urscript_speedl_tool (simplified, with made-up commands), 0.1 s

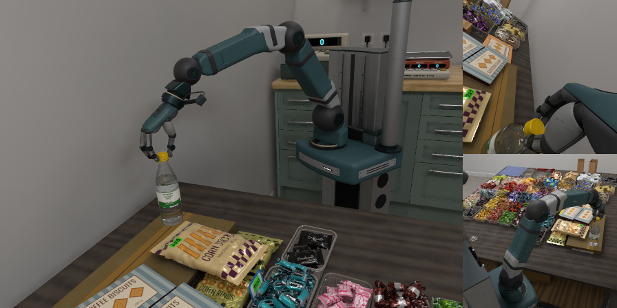R -218 345 892, 0 100 0, -86 0 -52, 23, tips 15 25 124, 21 63 125, 5 63 125. Camera 601, -3 37 93, 100 8 0

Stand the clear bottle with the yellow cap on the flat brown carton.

speedl(in_tool([-0.002, -0.008, 0.023, 0.00, 0.00, 0.00]), a=5)
rq_move(233)
set_thumb([0.000, 0.000, 0.000])
set_index([0.000, 0.000, 0.000])
set_middle([0.000, 0.000, 0.000])
